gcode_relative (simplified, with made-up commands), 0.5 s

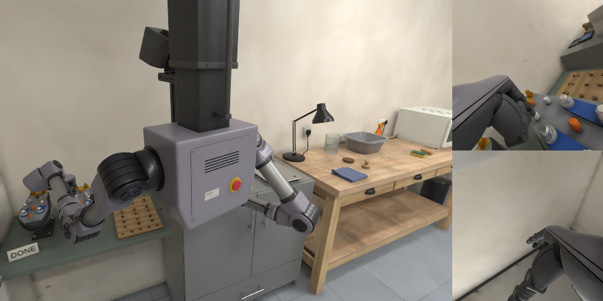R 238 -422 385, 2 -73 68, 82 40 41, 96, tips 15 -12 123, 26 105 124, 5 106 125, -16 106 122, -40 102 103. L 684 230 194, 25 -25 -94, -66 67 -35, 0, tips 21 -44 80, 20 -45 124, 5 -43 74, -11 -40 66, -27 -37 60. Base. Camera -567 438 813, 69 -64 -34, -67 -74 3

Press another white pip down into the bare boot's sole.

T2 G91 G1 X-3.4 Y0.4 Z-9.4
T2 M100 (index) 0.1 -1.1 0.7
